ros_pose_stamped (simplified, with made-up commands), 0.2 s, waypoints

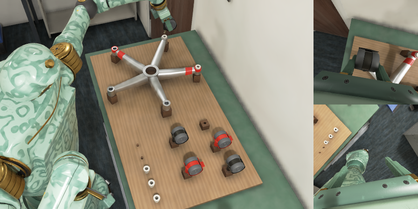R 332 -243 306, 0 0 -100, 0 -100 0, 110. L 389 700 174, 29 17 -94, 49 -87 0, 49. Base. Camera 577 -526 1189, -11 59 -80, 98 20 1
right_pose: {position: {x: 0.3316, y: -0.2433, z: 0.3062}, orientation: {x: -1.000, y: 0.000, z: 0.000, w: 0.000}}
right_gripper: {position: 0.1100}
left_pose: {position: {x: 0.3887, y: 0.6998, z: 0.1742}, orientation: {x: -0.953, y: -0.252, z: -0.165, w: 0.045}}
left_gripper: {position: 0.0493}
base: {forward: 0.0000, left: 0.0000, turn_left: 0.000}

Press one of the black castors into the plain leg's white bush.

right_pose: {position: {x: 0.3320, y: -0.2438, z: 0.3055}, orientation: {x: -1.000, y: 0.000, z: 0.000, w: 0.000}}
left_pose: {position: {x: 0.3871, y: 0.7035, z: 0.1739}, orientation: {x: -0.953, y: -0.255, z: -0.157, w: 0.048}}
left_gripper: {position: 0.0395}
